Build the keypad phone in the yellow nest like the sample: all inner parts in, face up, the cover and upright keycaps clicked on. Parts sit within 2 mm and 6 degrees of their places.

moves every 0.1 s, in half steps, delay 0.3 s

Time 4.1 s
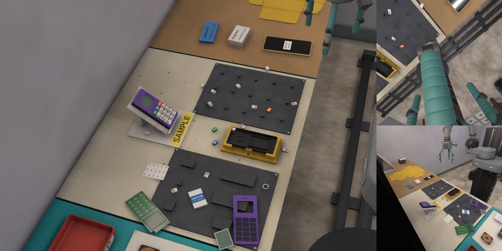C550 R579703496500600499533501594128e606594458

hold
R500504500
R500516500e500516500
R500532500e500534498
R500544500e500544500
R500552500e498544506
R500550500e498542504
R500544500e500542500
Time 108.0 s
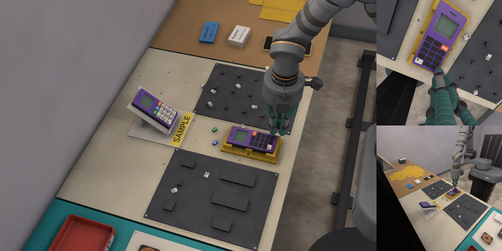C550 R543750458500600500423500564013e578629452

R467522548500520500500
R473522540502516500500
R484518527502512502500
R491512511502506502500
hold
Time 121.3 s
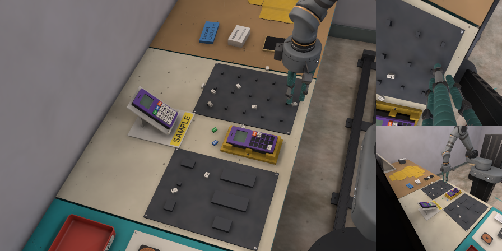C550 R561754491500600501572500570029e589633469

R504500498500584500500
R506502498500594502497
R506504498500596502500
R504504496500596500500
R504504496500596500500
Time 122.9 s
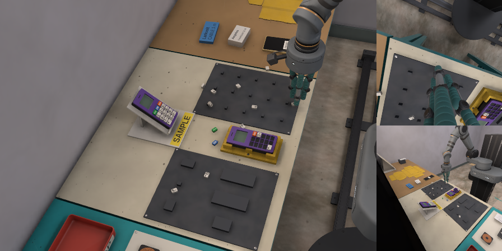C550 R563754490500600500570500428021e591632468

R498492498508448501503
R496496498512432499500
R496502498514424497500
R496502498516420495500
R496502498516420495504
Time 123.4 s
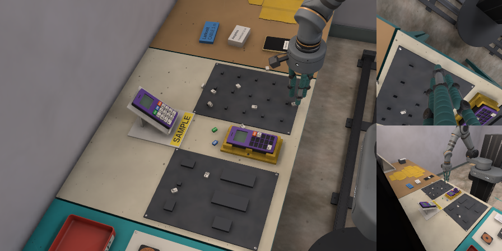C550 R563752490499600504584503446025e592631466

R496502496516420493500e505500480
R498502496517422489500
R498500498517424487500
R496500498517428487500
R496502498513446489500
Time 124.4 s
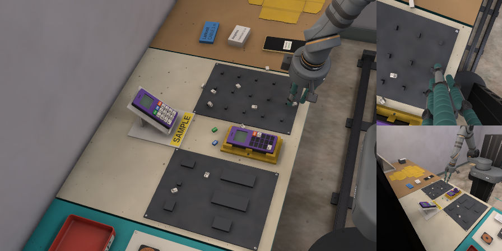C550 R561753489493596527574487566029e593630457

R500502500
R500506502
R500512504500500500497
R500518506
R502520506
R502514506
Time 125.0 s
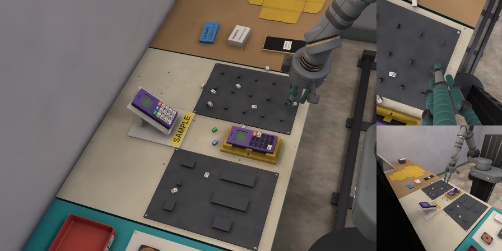C550 R561754489493596527572486568029e593631457

R500508504e491500507
hold
R498502500500498500489
hold
hold
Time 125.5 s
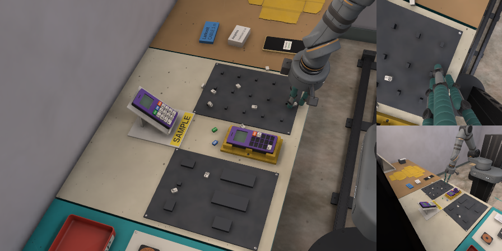C550 R561757490493596527572486568026e590634459

hold
hold
hold
R500498500
R498494498
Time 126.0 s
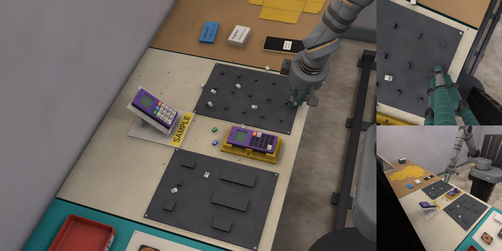C550 R561757490493596527572486568019e590634459

R496488494498496500500
R485480477498486498500
R469476456498472498500
R454478435498460498500
R445480420496450498500
R441482416496446498500e484486469
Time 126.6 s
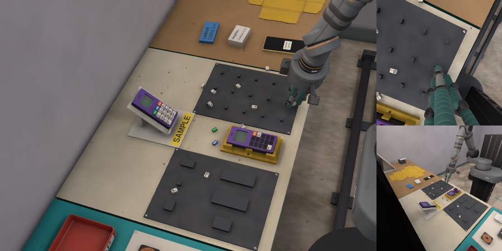C550 R560755488492596526569487572019e590631458

R439484414496446498500e490490469
R442484412498446500500e490496469
R439488414498446502500e488498473
R441494416500448504500e480498475
R449498424500452504500e475502478
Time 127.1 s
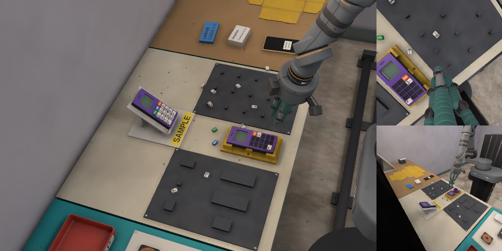C550 R544748465483597518526487596019e587626450

R463502445500464502500
R478506468500480502500
R491506487500492502500
R498502496
hold
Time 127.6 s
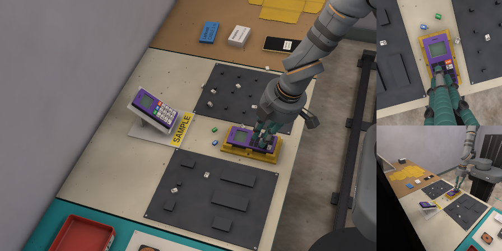C550 R531747447476597510486486598019e582626443

hold
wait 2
R502502500
R502504502
R502508502500500502500
R500510500
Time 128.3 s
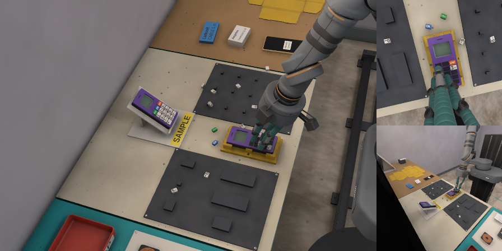C550 R531748446475596509484486598019e581627442

R500506500
hold
R500502500
R500502500500500500510
R500500500500500500506
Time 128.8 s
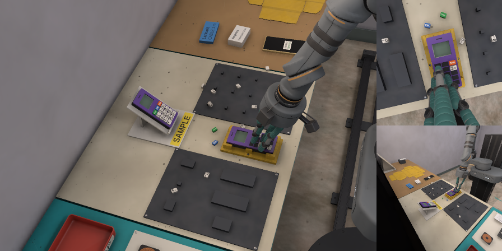C550 R531750446474596509484486598019e581629442

hold
hold
R500498500
R500490500
R500484506502502496500
R496488528514504475500
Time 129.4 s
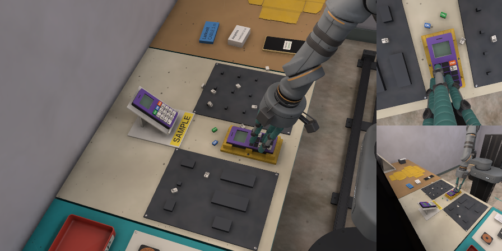C550 R531750446474596509484486598025e581629442

R493496542523504457500
R490504527516504465500
R497508510
R506512504
R502516504
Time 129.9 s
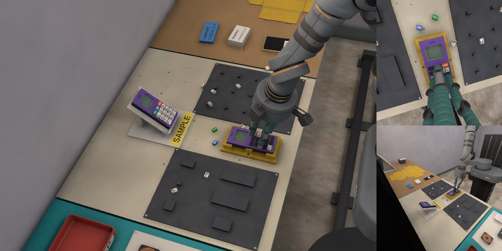C550 R530747451490598517484481597025e572627442

R500522506
R499526508
hold
hold
R498508506e500508496
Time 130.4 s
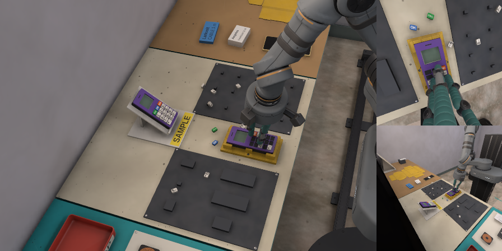C550 R530749452496598520484480597024e567629442

R500492504e512504493
R500480502
R502474504
R503484518500510502500
R505496540498524504503
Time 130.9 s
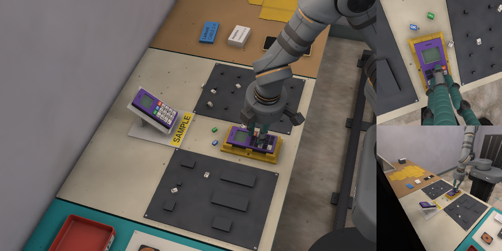C550 R530749452497598519484481597025e568629442

R511506571493542508500
R516508595491556509504
R517510607491564509500
R517512609491566509500
R519514611491566509500
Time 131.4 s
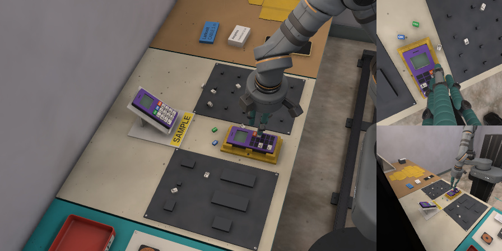C550 R532746461497598518501482598028e572628447

R519512611493566508500
R519512609494566506500
R519512609494566506503
R519512609494566506500
R519512609494566504500
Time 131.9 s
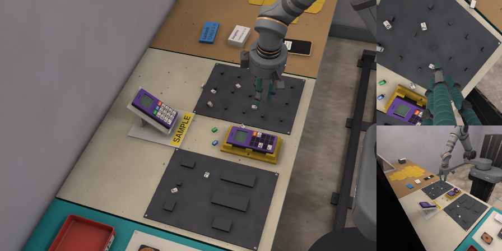C550 R536749490498599511559492581030e574632464

R517514607494564502500
R515514601494562502500
R513510581496548500500
R508506555498532500500
R502502524502516500500e503516512
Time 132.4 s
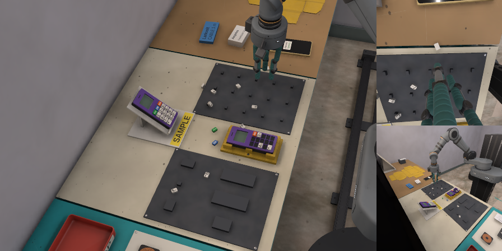C550 R541752519500600503595499532033e574642484

R502500506
hold
hold
R512504501
R528508500498500500500
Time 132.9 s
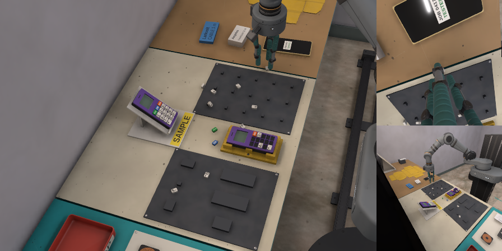C550 R544754531500600500600500505033e574648492

R538510498
R534512498
R522514499
R508514501
R502512500
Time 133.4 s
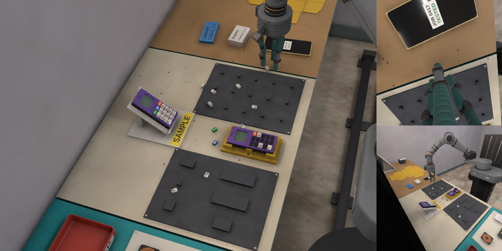C550 R549755531500600500600500505032e577648492

R502508502
R508502507
R513502513
R515502513
R511502509
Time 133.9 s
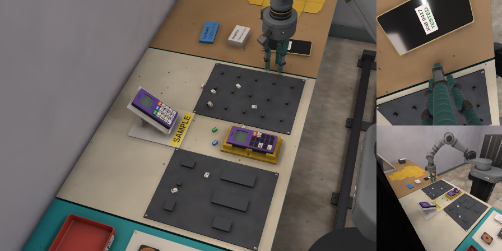C550 R551758531500600500600500505033e579648493

R506502504
hold
R498498500
R492492499500500500503
R476484498
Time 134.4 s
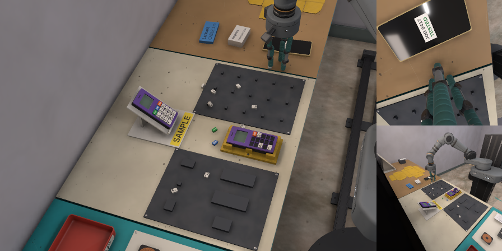C550 R554758534500600500600500505032e580649495

R460480497500500500504
R458486497
R466492498
R482496499
hold
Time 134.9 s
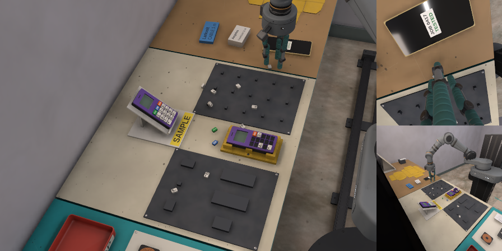C550 R550755533500600500600500505037e578648494

hold
R498506498500500496494
R496514498499502490487
R492520497499502488500
R494520500499500488500
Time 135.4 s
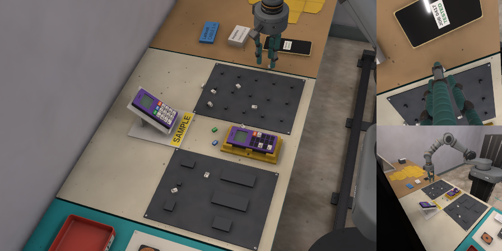C550 R545754533500600500600500505037e575649493

R498516498
R500510500
hold
R500502500500500500492
hold
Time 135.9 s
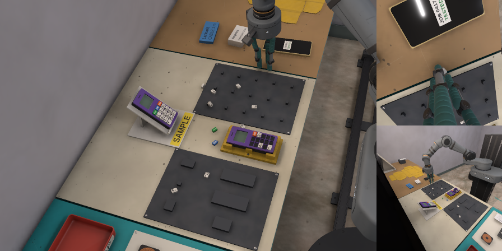C550 R544758533509600499600492505024e568653494

hold
hold
R500498500
R500494500500500502500
R500488498498498506507
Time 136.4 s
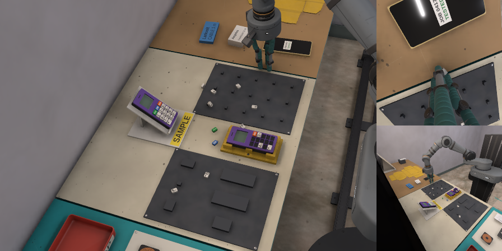C550 R544759533509600499600491505019e568654495

R499486492493494516500
R497488484486490527500
R495492480482486537500
R495496478481484545500
R495498478481484547500
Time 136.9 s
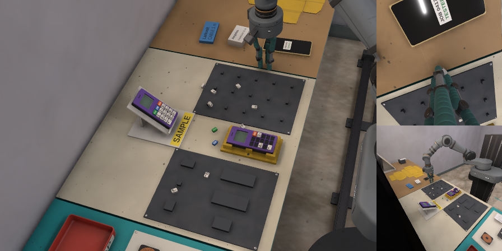C550 R544757532503600497600497507019e571652494

R495498478483484549500
R493498478485484549500
R493496478485486549500e567540524
R494496476487486551500
R496496476488488553500
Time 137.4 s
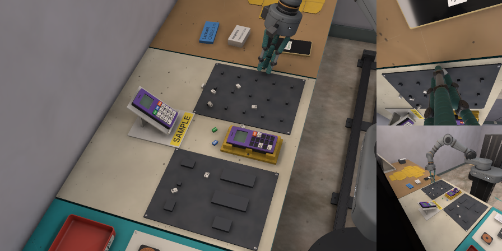C550 R542756526472594481593532517019e588652499

R495498478489488551500
R495500480491488550500
R495504482493492544500
R497506486494496536500e518554525
R499506492497498522500
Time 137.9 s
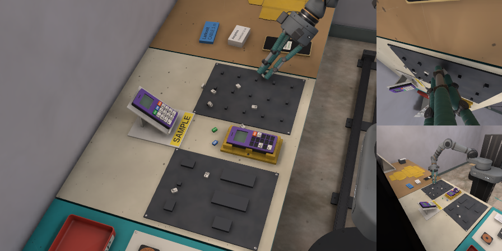C550 R541755520434566464563574522019e603664506

R498506496
R500504498
hold
hold
R500506500
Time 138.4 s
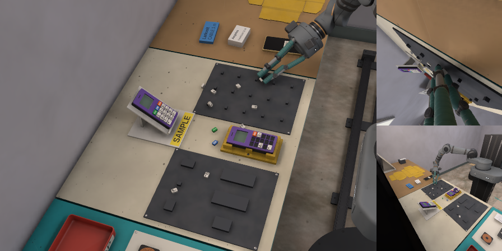C550 R540756517421545459540589521019e607676511

hold
R500508500
hold
hold
R500506500
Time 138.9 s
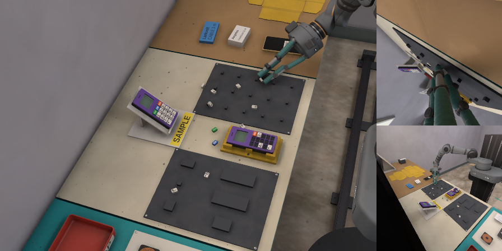C550 R540756517421545459540589521019e607677512

R500504500
R500502500
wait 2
R500502500500500500510
R500502500500500500506
hold
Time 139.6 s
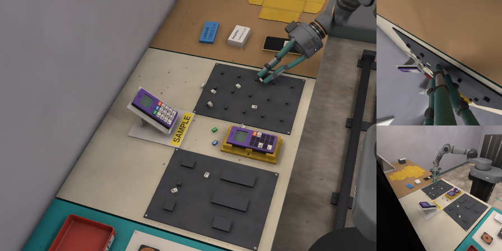C550 R540756517421545459540589521019e607676511

hold
hold
hold
R500494500
R500484498
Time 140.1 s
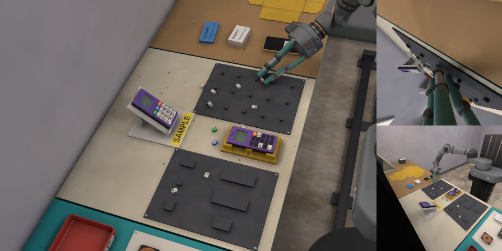C550 R540756517421545459540589521025e607677511

R500474498506496498500
R500470500516492499500
R496476500532482498500
R496488498548472497500
R496494498558464496500
R496498498561460494503
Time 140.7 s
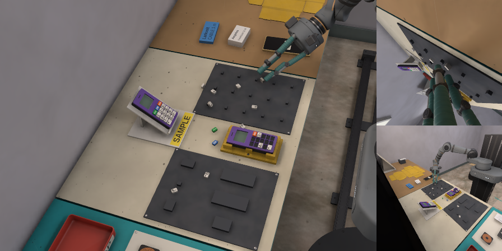C550 R540751517422548460540588527025e607671510

R496498500559456492500
R496498500557452490500
R496500498553450489500
R494500498551448487500
R496502500549446485500
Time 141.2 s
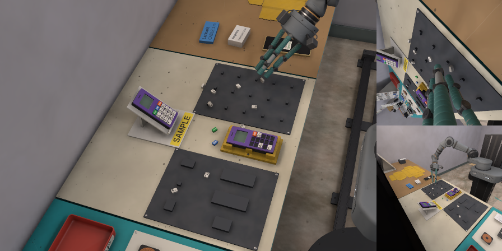C550 R539749516435568466528563572027e602657501

R496504498545442485500
R496506498539440483500
R496506500537440480500
R494506500535438478500
R496506498532438476500
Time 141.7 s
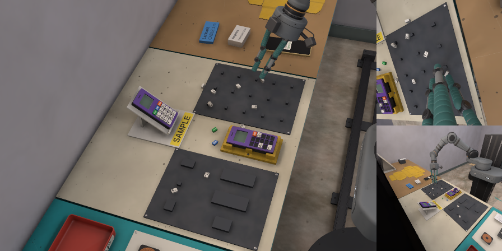C550 R538750516460589479484515597028e593648492

R496504498526438476500
R496504498522440473500
R498504500515452479500
R498504498509468485500
R502502500505486492500
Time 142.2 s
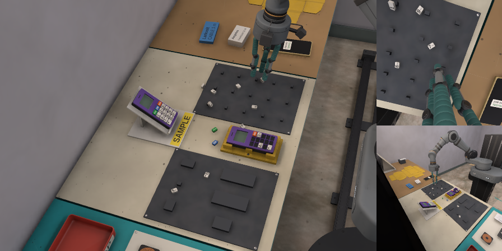C550 R537751515487599493433496574028e580645485

R500502500502496496500
hold
hold
R502506498
R504514498500502500500
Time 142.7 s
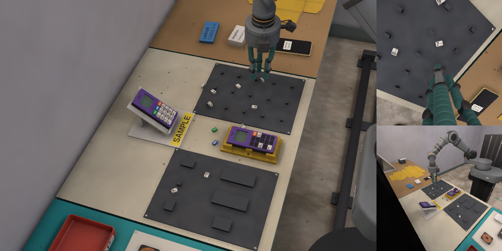C550 R537752515500600500416500554028e573645483

R504522498500504500500
R502522498
R500516498500502502500
R500510500
hold
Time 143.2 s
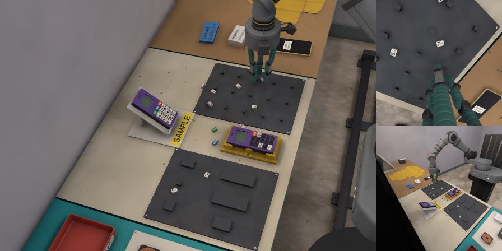C550 R537755515500600500416500555028e573647483

R500502500500500500488
hold
hold
hold
hold
